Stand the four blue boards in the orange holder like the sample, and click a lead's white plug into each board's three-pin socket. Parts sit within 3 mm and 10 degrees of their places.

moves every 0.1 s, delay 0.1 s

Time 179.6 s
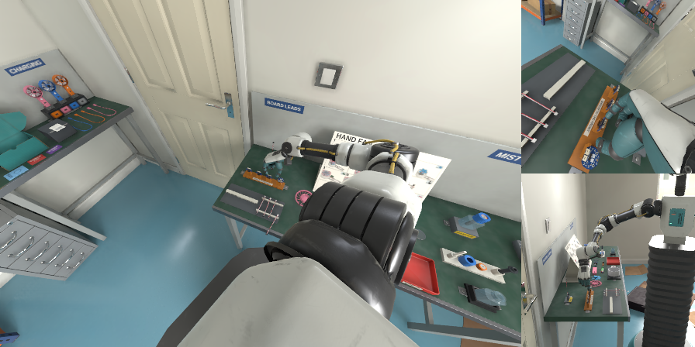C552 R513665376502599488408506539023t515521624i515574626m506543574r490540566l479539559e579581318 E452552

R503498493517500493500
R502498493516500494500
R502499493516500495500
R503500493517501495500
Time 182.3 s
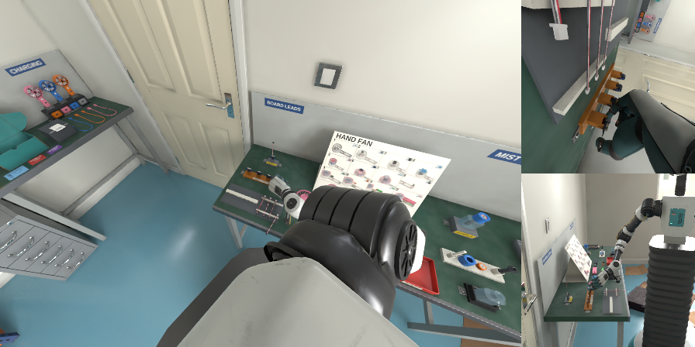C552 R523673371533546583407499538023t515521624i515574626m506543574r490540566l479539559e581608279 E452552

hold
R498499501
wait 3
R498498499
hold
hold
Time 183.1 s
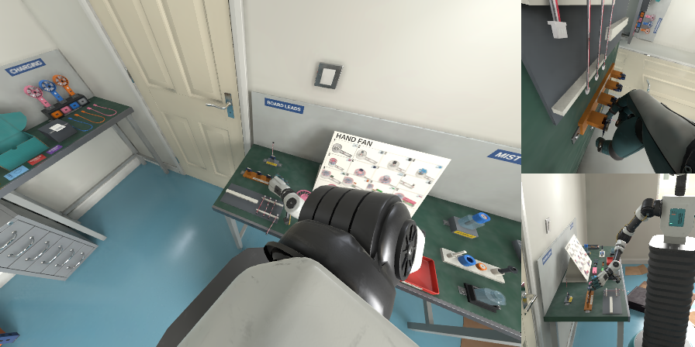C552 R523673371533546583407499538023t515521624i515574626m506543574r490540566l479539559e580609279 E452552

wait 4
Rt501505500i500494500
hold
Rt500501500i500497499
Rt500501500i500496499m500500499r500500499l500500499
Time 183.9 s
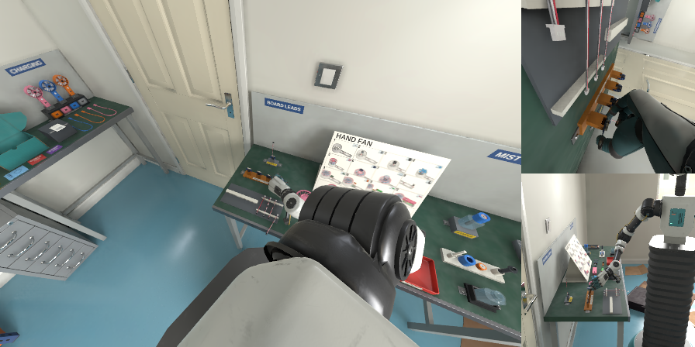C552 R523672371533545583407499538018t515525624i515571626m506543574r490540566l479539559e580609279 E452552

Rm500500498r500500498l500500498
Rt500503499i500495499m500500497r500500497l500500497
Rm500500497
Rr500501498
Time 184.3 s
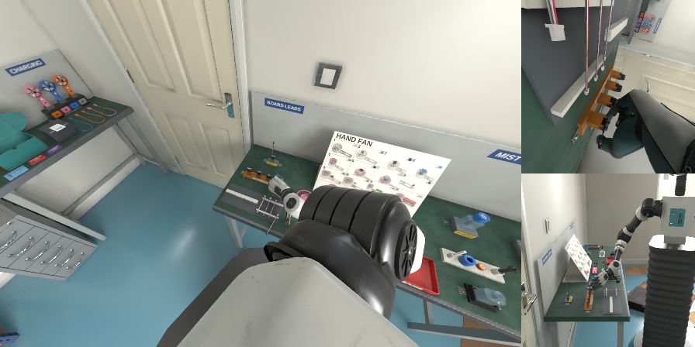C552 R523672371533546583407499538016t515526624i515570625m506544571r490540563l478539557e581609279 E452552

Rt500501500
Rm500500499
hold
Rl501501499
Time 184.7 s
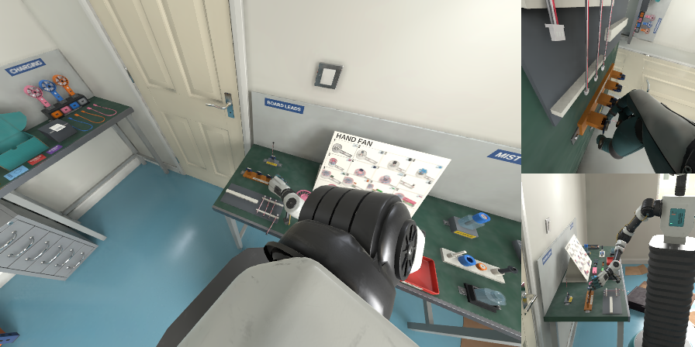C552 R523672371533546583407499538017t515525624i515570625m506544569r490541562l478540556e581609279 E452552

R499498499
R499497499
R499495500
R499494500
R498494500i501497500
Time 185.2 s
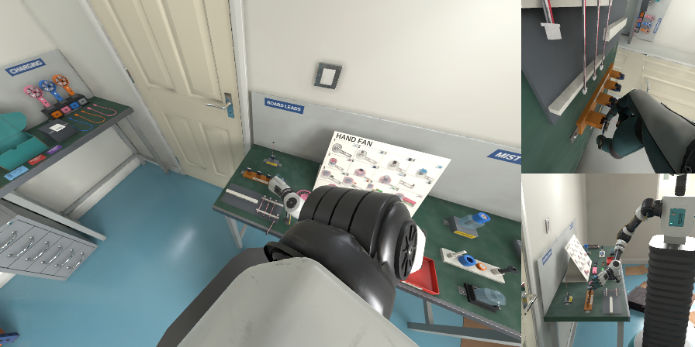C552 R523672371533546583407499538017t515525624i515569625m506543569r490541562l479540556e581608279 E452552

Rt500503500
R498497500
hold
Rt500504499i500496499
hold
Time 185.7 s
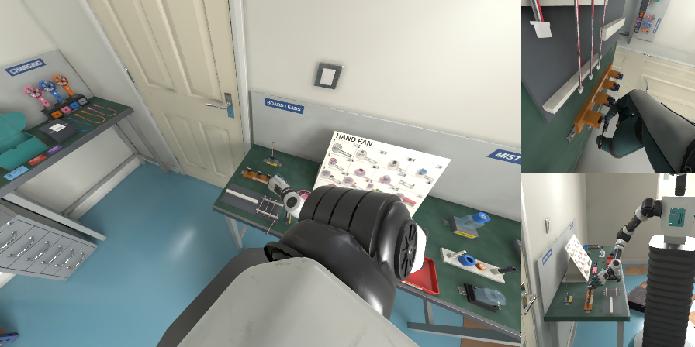C552 R523671371533546583407499538017t515525624i515569625m506543569r490541562l479540556e581608279 E452552

hold
R498497501497502502500
R498495501494504504500
R498493502490506507500
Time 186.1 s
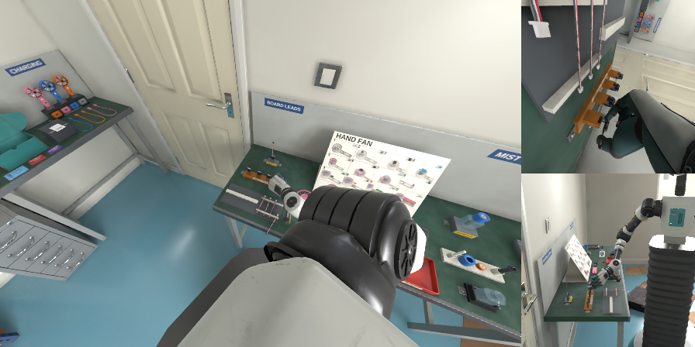C552 R523671371534547582408499539016t515525624i515569625m506543569r490541562l479540556e581608279 E452552

R498493502488508508500
R497493502485507508500
R497493502484506506500
R498493502483502503500
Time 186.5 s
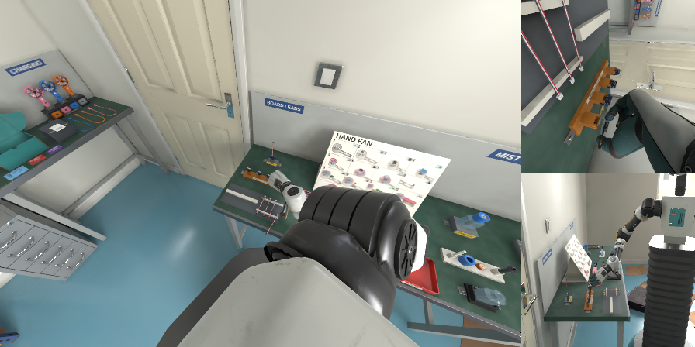C552 R523669372535563569412496548016t515525624i515569625m506543569r490541562l479540556e582606281 E452552

R498494502481499501500
R498495502481497500500
R498495502481496498500
R498495502481495497500
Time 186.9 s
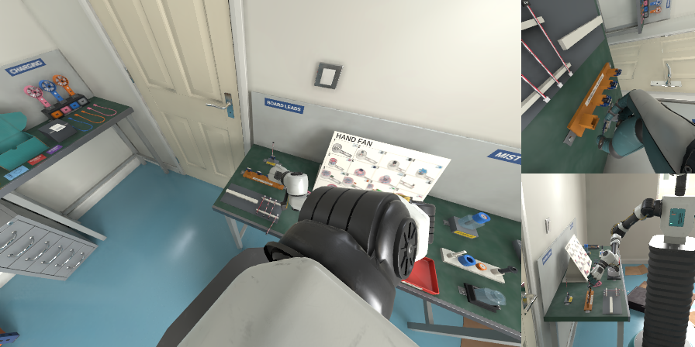C552 R523668372533579551412506547016t515525624i515569625m506543569r490541562l479540556e586598291 E452552

R498496502481494496500
R498496502481494498500
R498496502481496499500
R499497503480498501500
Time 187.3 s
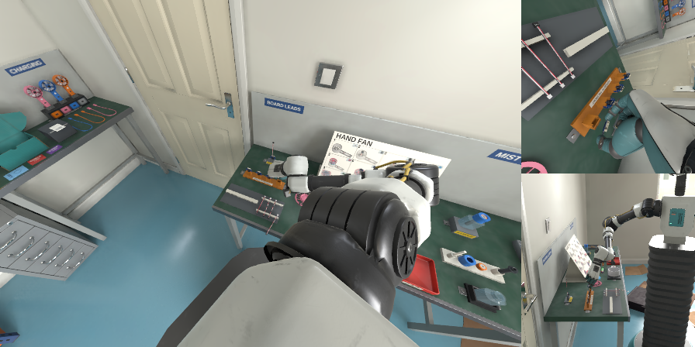C552 R522667372532590530409521535016t515525624i515569625m506543569r490541562l479540556e586579311 E452552

R499498503480499502500
R499497503481500504500t501503500
R499497502482502507500
R500498502483504508500
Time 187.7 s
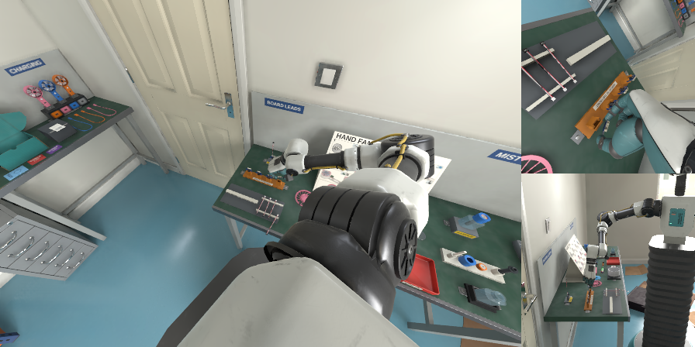C552 R522667372529595508407526528016t515525624i515569625m506543569r490541562l479540556e583574318 E452552

R500499502483505510500
R500499501483505511500
R501499501485506512500
R501499500486507513500
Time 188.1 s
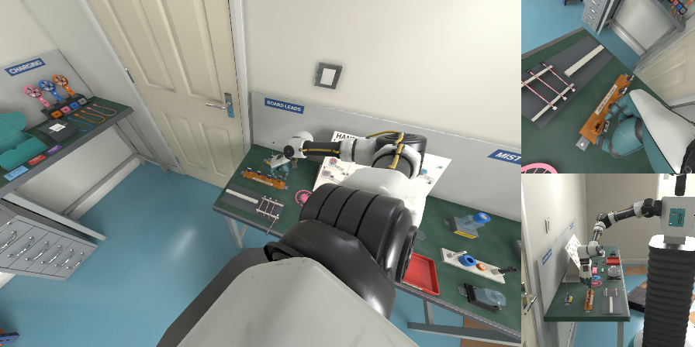C552 R522667373514597482406519528017t516525625i515569625m506543569r490541562l479540556e579577320 E452552

R501500500488508513500
R501500500488509513500
R501500500489509513500
R501499500491507511500
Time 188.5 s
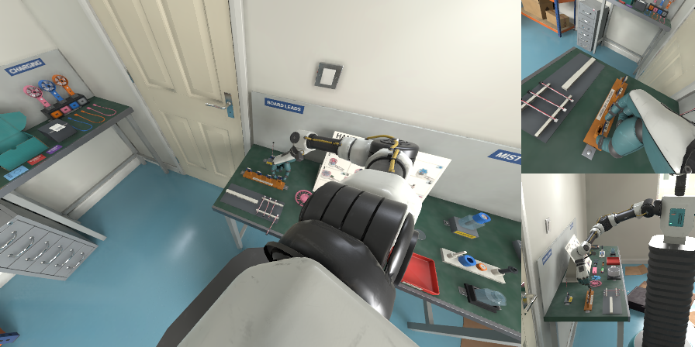C552 R522667372496594467407508535016t516525625i515569625m506543569r490541562l479540556e578580320 E452552

R500499500493505508500
R499499500496503504500
R499499499
hold
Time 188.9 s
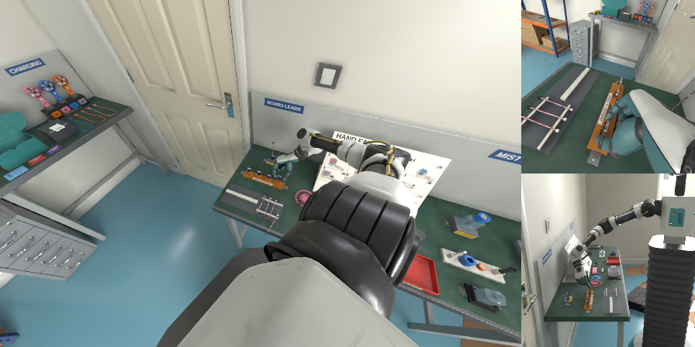C552 R521667373482589458409501542016t516525625i515569625m506543569r490541562l479540556e576585319 E452552

hold
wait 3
R500498498
hold
hold
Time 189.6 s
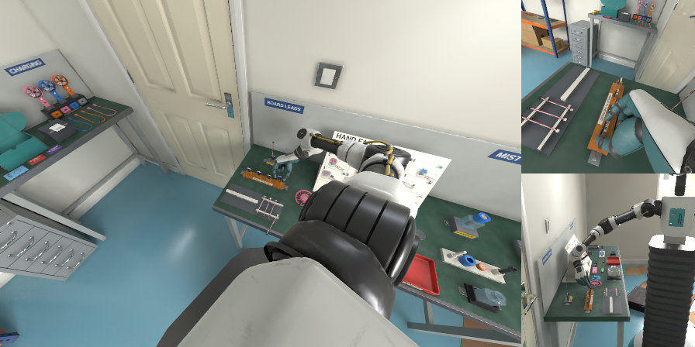C552 R522667372482589458409501542016t516525625i515569625m506543569r490541562l479540556e576584319 E452552

hold
R500499499499499500500
R499499500498498500500
R498501500496498497500
R498503499495498494500
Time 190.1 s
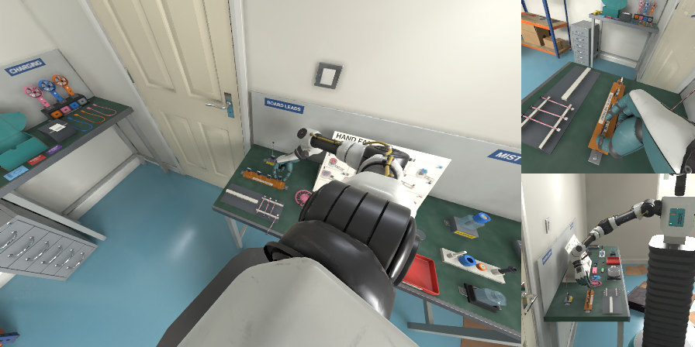C552 R522667372482588457409501541016t516525625i515569625m506543569r490541562l479540556e575586319 E452552

R498504499496499492500
R498503500497500493500
hold
hold
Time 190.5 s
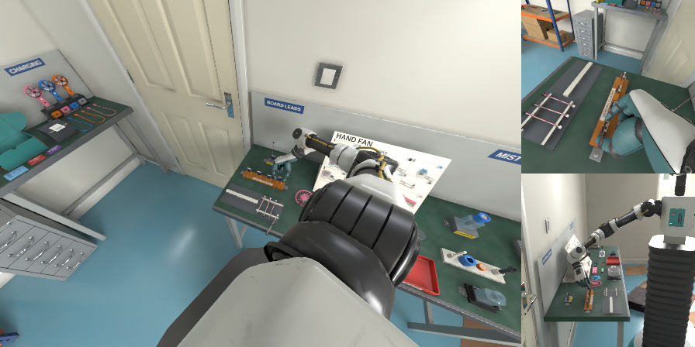C552 R522669372490587452409511539016t516525625i515569625m506543569r490541562l479540556e571591319 E452552

hold
hold
hold
R499499498
R499500498500500499500
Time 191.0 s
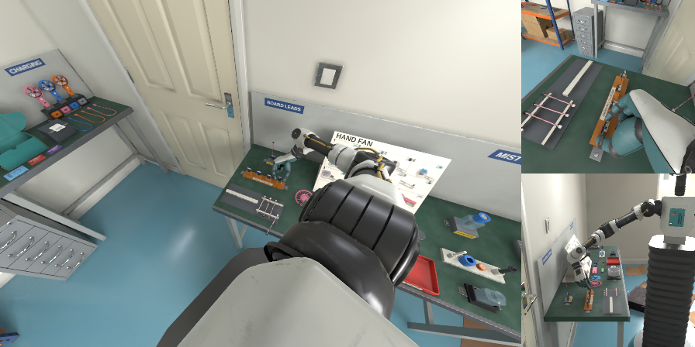C552 R522670373491587451409512539016t516525625i515569625m506543569r490541562l479540556e570591320 E452552

R499501499
hold
R499499499500500501500
R499499499501500503500
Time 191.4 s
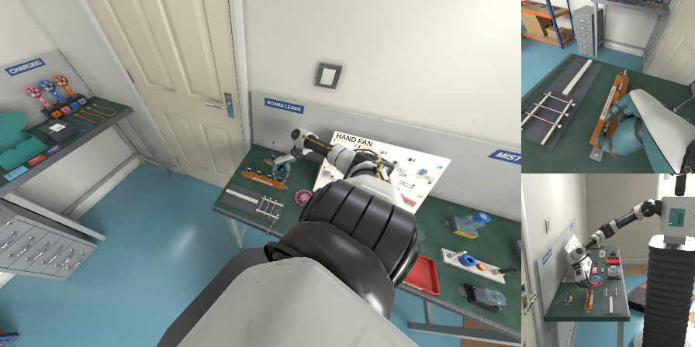C552 R522670373492587451409513539016t516525625i515569625m506543569r490541562l479540556e570592319 E452552

R500500498503500505500
R501500498503500506500
R501500498503500506500
R500500499502500505500
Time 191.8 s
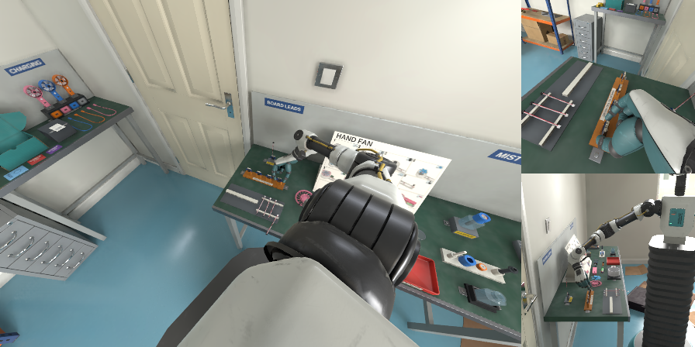C552 R522671372486587454408506539016t516525625i515569625m506543569r490541562l479540556e571591319 E452552

R500501499
R500501498
hold
hold
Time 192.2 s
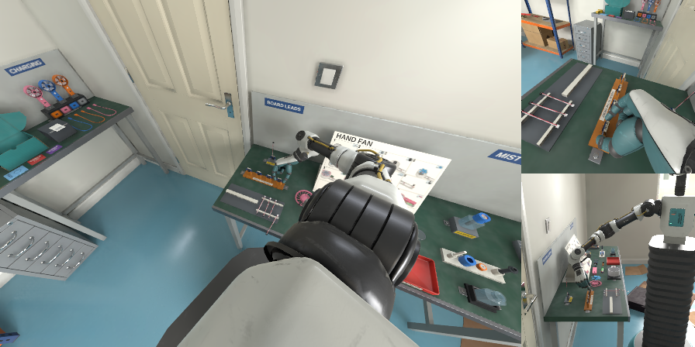C552 R522672372483588455408502539016t516525625i515569625m506543569r490541562l479540556e571592319 E452552

R499499499
hold
hold
Rt499504499i500497500
hold
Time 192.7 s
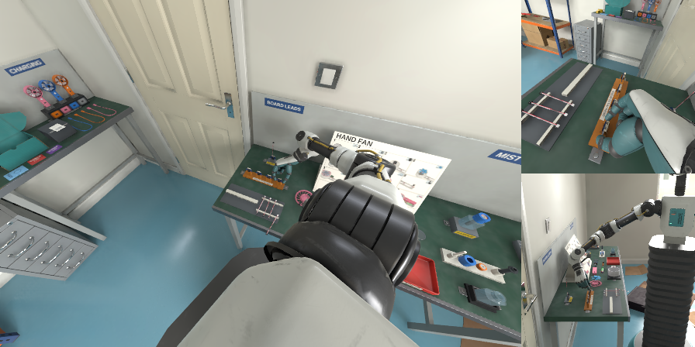C552 R522672372483588455408502539016t516525625i515569625m506543569r490541562l479540556e571592319 E452552

hold
hold
Rt500502500i500498500
Rt501500500i500499500
Rt500498500i500502500
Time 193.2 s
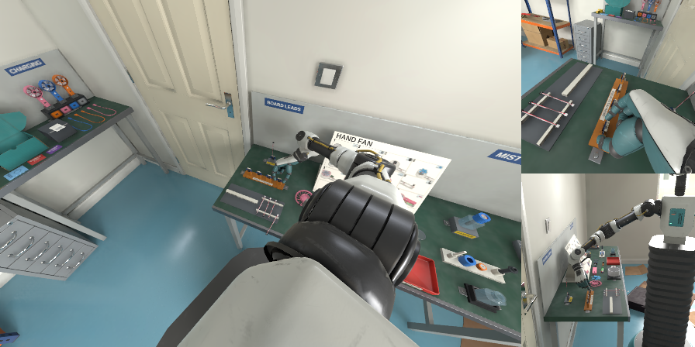C552 R522672372483588455408502539016t515525624i515570626m506543569r490541562l479540556e571592319 E452552

Rt500496500i500504500
Rt500496500
Rm500500501r500500501l500500501
Rm500500503r500500502l500500502
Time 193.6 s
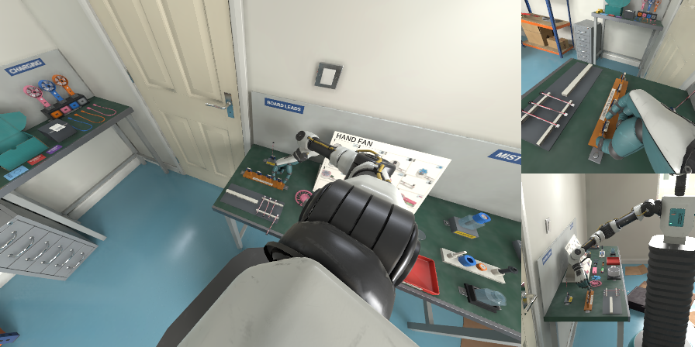C552 R522672372483588455408502539022t515522624i515573626m506543569r490541562l479540556e571592319 E452552

Rm500500504r500499503l500499503
Rr500499503
Rm500500502
Ri500499500l500500501
hold
R499495499
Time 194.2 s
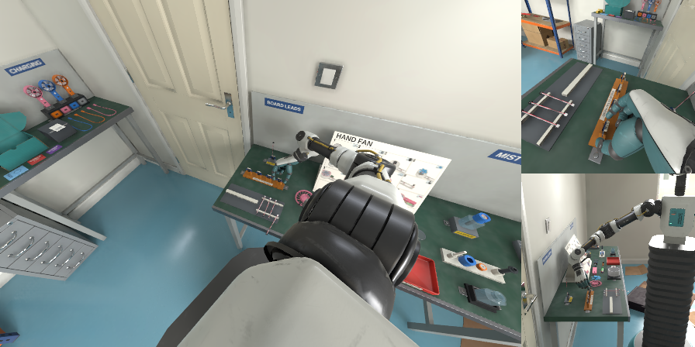C552 R522672372483588455408502539023t515521624i515574626m506543574r490540566l478539559e571592319 E452552

R499491499
R499487499501499500500
R499483498502499499500
R496484497505497496500
